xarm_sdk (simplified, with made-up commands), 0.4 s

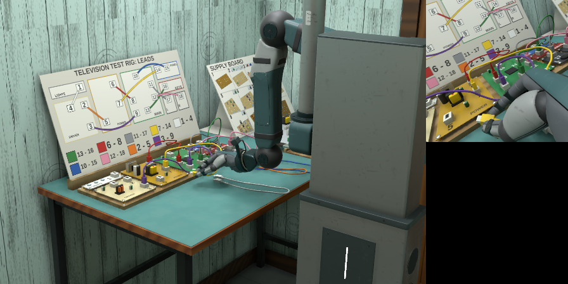R -19 559 46, -62 62 -47, 71 70 -1, 2, tips 15 34 124, 16 57 126, 6 45 63. Base. Camera -1331 -525 698, 75 59 -31, 62 -79 0
arm.set_servo_cartesian([-18.7, 558.6, 45.6, -179.4, -61.8, 134.2])
arm.set_gripper_position(18)
arm.move_thumb(14.9, 34.3, 124.5)
arm.move_index(15.7, 57.4, 125.7)
arm.move_middle(6.3, 45.4, 63.3)
base.move(0.0, 0.0, 0.0)

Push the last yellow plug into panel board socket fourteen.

arm.set_servo_cartesian([-4.2, 573.4, 113.8, -180.3, -47.7, 138.5])
arm.set_gripper_position(0)
arm.move_thumb(17.0, 53.5, 118.0)
arm.move_index(18.5, 39.7, 118.6)
arm.move_middle(6.2, 45.5, 63.3)
base.move(0.1, 0.0, 0.0)
